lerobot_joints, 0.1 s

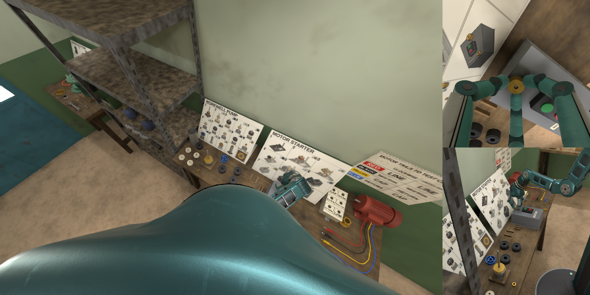R joints 48 12 81 22 -59 144, 389 -295 101, -1 0 -100, -95 31 1, 24, tips 0 -21 153, 17 10 153, -17 10 153. Torso joints 827. Base. Camera 97 12 927, 51 9 -85, 17 -99 0
{"j1.pos": 48.4, "j2.pos": 11.8, "j3.pos": 80.9, "j4.pos": 22.3, "j5.pos": -59.3, "j6.pos": 143.8, "grip.pos": 16, "thumb_x.pos": 0.0, "thumb_y.pos": -21.1, "thumb_z.pos": 152.6, "index_x.pos": 17.3, "index_y.pos": 10.0, "index_z.pos": 152.8, "middle_x.pos": -16.8, "middle_y.pos": 9.7, "middle_z.pos": 152.6, "t1.pos": 827.0, "forward.pos": 0.0, "left.pos": 0.0, "turn_left.pos": 0.0}

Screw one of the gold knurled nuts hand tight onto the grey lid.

{"j1.pos": 52.2, "j2.pos": 16.3, "j3.pos": 74.3, "j4.pos": 36.5, "j5.pos": -73.0, "j6.pos": 112.8, "grip.pos": 19, "thumb_x.pos": 0.0, "thumb_y.pos": -25.1, "thumb_z.pos": 152.6, "index_x.pos": 19.3, "index_y.pos": 11.0, "index_z.pos": 152.8, "middle_x.pos": -19.9, "middle_y.pos": 11.7, "middle_z.pos": 152.6, "t1.pos": 826.9, "forward.pos": 0.0, "left.pos": 0.0, "turn_left.pos": 0.0}
